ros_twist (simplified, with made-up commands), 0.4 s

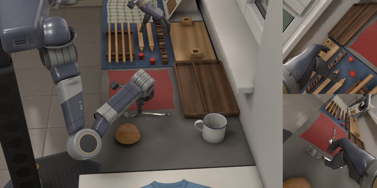R 370 -163 46, 1 0 -100, 37 93 0, 32, tips 15 23 125, 24 71 126, 6 70 125, -10 40 66, -22 39 59. L 569 205 135, -1 0 -100, -86 52 1, 96, tips 15 12 123, 24 -105 124, 6 -106 125, -10 -40 67, -21 -39 60. Base. Camera -55 -1379 1155, 26 73 -63, 94 -34 0

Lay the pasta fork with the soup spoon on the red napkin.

right_twist: {linear: {x: -0.004, y: -0.008, z: 0.001}, angular: {x: 0.01, y: 0.01, z: 0.10}}
right_gripper: {position: 0.032}
right_thumb: {thumb_x: 0.000, thumb_y: 0.000, thumb_z: 0.000}
right_index: {index_x: 0.000, index_y: 0.000, index_z: 0.000}
right_middle: {middle_x: 0.000, middle_y: 0.000, middle_z: 0.000}
right_ring: {ring_x: 0.000, ring_y: 0.000, ring_z: 0.000}
right_little: {little_x: 0.000, little_y: 0.000, little_z: 0.000}
left_twist: {linear: {x: 0.000, y: 0.000, z: 0.000}, angular: {x: 0.00, y: 0.00, z: 0.00}}
left_gripper: {position: 0.096}
left_thumb: {thumb_x: 0.000, thumb_y: 0.000, thumb_z: 0.000}
left_index: {index_x: 0.000, index_y: 0.000, index_z: 0.000}
left_middle: {middle_x: 0.000, middle_y: 0.000, middle_z: 0.000}
left_ring: {ring_x: 0.000, ring_y: 0.000, ring_z: 0.000}
left_little: {little_x: 0.000, little_y: 0.000, little_z: 0.000}
cmd_vel: {linear: {x: 0.000, y: 0.000}, angular: {z: 0.000}}
